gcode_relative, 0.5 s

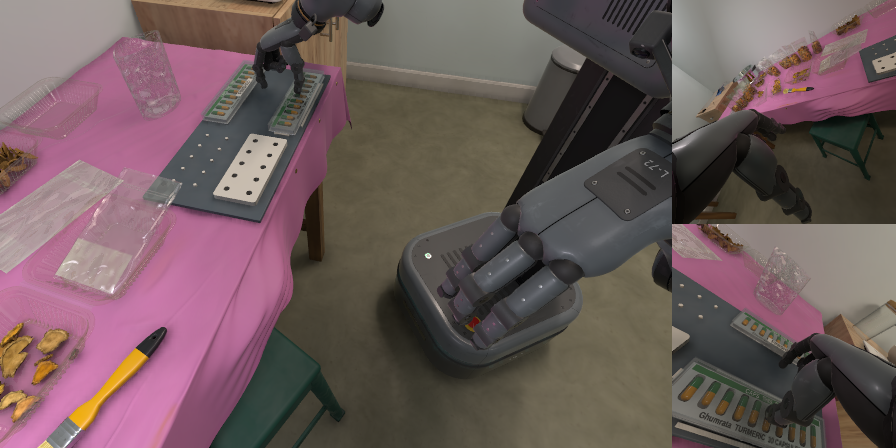R 490 -339 782, 2 0 -100, 72 -69 1, 37, tips 16 10 124, 27 83 125, 6 44 75, -13 40 66. L 448 274 935, 0 0 -100, -100 0 0, 96, tips 17 13 122, 29 -106 123, 6 -107 125, -18 -107 121. Camera 651 367 1206, -24 -58 -78, -93 37 1

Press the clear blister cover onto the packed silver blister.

T1 G91 G1 X0.8 Y-6.8 Z63.1 A0.0 B0.0 C0.0 S60.6
T1 M100 (thumb) -2.7 -18.5 -1.5
T1 M100 (index) 1.9 17.5 -0.4
T2 G91 G1 X-0.2 Y0.3 Z0.0
